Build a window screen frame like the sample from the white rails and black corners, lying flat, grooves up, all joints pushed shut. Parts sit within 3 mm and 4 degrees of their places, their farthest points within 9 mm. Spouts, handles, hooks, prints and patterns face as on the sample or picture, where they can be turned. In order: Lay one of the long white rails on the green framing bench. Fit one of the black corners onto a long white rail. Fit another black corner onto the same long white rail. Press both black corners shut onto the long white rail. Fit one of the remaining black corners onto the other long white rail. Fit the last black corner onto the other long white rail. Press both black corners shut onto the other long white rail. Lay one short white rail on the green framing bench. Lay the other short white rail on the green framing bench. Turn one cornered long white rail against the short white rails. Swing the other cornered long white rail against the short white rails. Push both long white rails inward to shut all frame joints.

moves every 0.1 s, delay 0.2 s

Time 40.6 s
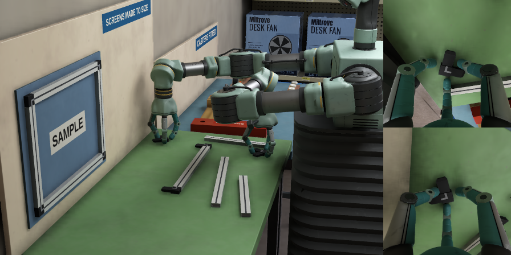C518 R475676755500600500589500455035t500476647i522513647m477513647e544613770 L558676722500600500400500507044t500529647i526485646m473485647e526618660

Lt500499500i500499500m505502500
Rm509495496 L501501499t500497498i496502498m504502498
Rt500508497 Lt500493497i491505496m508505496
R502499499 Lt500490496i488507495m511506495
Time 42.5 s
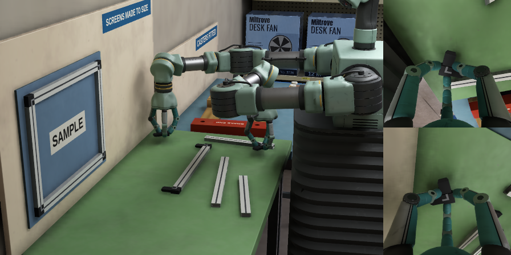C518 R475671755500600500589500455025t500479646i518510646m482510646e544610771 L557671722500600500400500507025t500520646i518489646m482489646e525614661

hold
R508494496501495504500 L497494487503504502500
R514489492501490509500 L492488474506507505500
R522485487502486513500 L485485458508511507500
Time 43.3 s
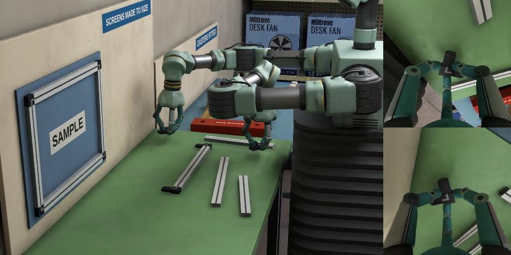C518 R480667753488599501593512466025t500479646i518510646m482510646e550611784 L553667712494600507402493517025t500520646i518489646m482489646e522611647

R535493478503482514500 L475492431498514508500
R535495478504482512500 L474494432496513507500
R535496478504482509500 L474496432494513506500
R535497478504482505500i491494496m508494496 L474497432493513504500
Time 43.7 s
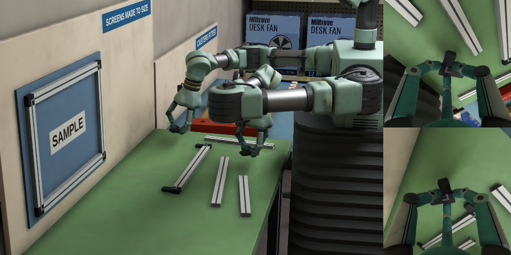C518 R490664745472596501595528486025t500479646i518510646m482510646e556612795 L544664690485598512407482531025t500520646i519490646m482489646e522605621

R534498478504482502500 L474498432493513504500
R533500478504482499500 L475499432492513503500
R533501478505482496500 L475501432492513504500
R533502479505482492500 L474502432492513503500
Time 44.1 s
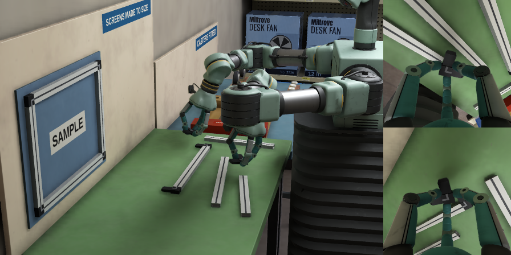C518 R500664738464593499593536507025t500479646i518510646m482510646e559612798 L535664669481598508413480545025t500520646i519490646m482489646e530600596

R532503479505482489500 L474503433492513501500
R531504479505482487500 L474505432493513497500i490507495m508506496
R532506479505482486500e488500482 L473506433493513494500
R532508479504482485500e488500482 L473508432494513491500
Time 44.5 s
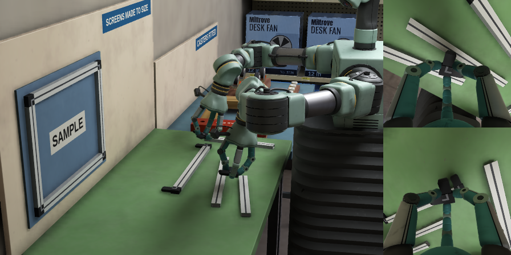C518 R511665731470595498592529527025t500479646i518510646m482510646e558610797 L526664647479598503421481559025t500520646i519490646m482489646e543598576

R532509479504482485500e488502481 L472508433496514489500
R528512482503482486500 L476511440498514488500
R523514485503482487500 L480514451500514488500
R516517491503486489500 L487516467500511491500
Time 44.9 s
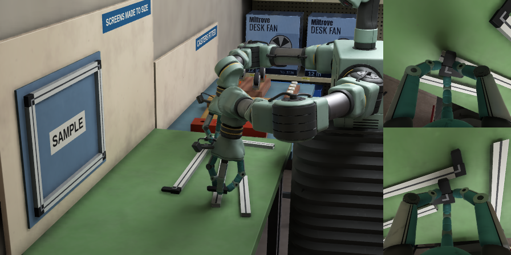C518 R521667724486599498588513546025t500479646i518510646m482510646e554610791 L518667625488599499429492570025t500520646i519490646m482490646e556598564

R509518495 L493517483
R505516499 L498515494500504498500
R502513500 L501512499
R501508501 L501508501
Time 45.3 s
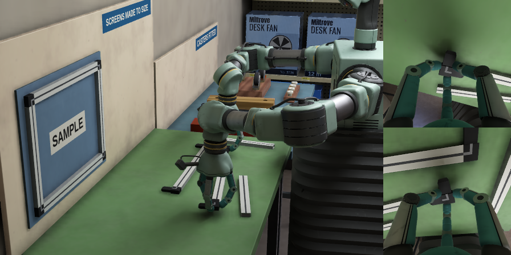C518 R527673720499600500580500560025t500479646i518510646m482510646e551611786 L512673612499600500438500579025t500520646i519490646m482490646e559599561

hold
L501501501
hold
hold
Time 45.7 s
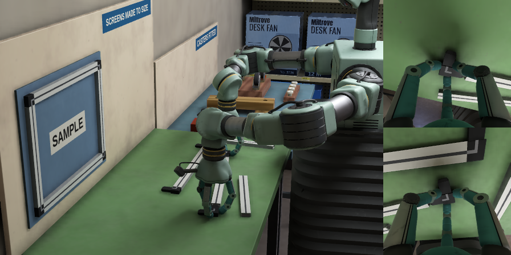C518 R527676720500600501579500561025t500479646i518510646m482510646e551613786 L512676612500600500440500580025t500520646i519490646m482490646e559601561

R500501499499499500500 L502499503500499500500
R500501497 L503499506500498500500
R500501496 L503499508
R500501494500498500500 L502499508
R500501494500495500500 L502499507500503500500
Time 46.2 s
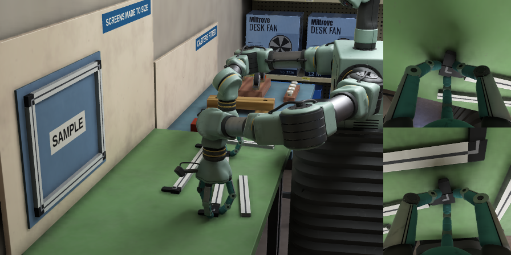C518 R527676720500600500579500561025t500480646i518510646m482510646e551614786 L512676612500600500439500579025t500520646i519490646m482490646e559601561

R500501494500494500500 L502499507500506500500
R500501494500501500500 L502499507500499500500
R500501494500511500500 L502499508500490500500m508508496
R500501494500519500500 L502499508500481500500
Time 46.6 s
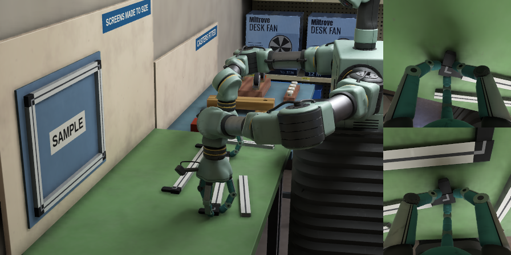C518 R527676718500600500577500564025t500480646i518511646m482511646e550613784 L513676614500600500440500580025t500519646i519489646m482489646e558601562

R500501493499523500500 L502499508500478500500
R501501493499521500500m506491497 L502499507500479500500
R501501493499516500500 L502499507500484500500i488506495m506509497
R501501493499503500500 L502499507500497500500
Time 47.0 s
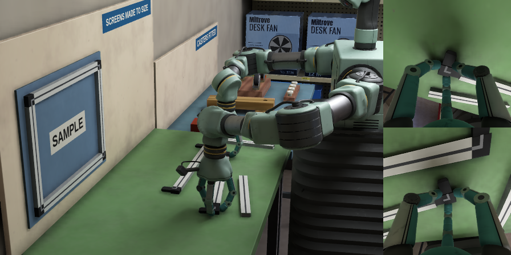C518 R526676717500600501586500552025t500481646i520510646m483512645e550614783 L513676616500600500429500570026t500519646i520490646m483488646e557601563

R500501493499490500500i487496495m504490497 L502499508501509500500
R500501493499481501500e498499496 L502499508501519500500m504510496e494496505
R500501493499477501500 L502499508501523500500
R501501494499477501500 L502499507500524500500
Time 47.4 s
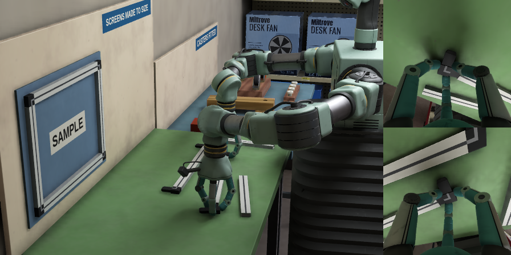C518 R526676715500600501590499544026t500481646i521510646m485513646e549615782 L513676617499600499423500564026t500519646i521489646m484488646e556602563

R501501494499480500500 L502499507500520500500
R501501494499492500500 L502499507500508500500
R501501493499506500500i488493495m506490496 L501499507501494500500
R502501493499515500500 L501499506501485500500
